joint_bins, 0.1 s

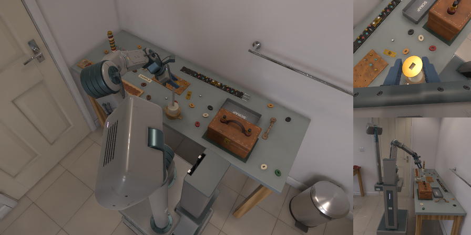R joints -13 28 -71 119 -17 45 -89, 249 -385 264, -44 -45 -78, -71 70 0, 38. Torso joints 527. Base. Camera -203 275 1118, 31 -47 -82, -81 -59 3

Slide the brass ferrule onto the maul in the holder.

128 129 128 127 129 130 130 67 128 128 128 128
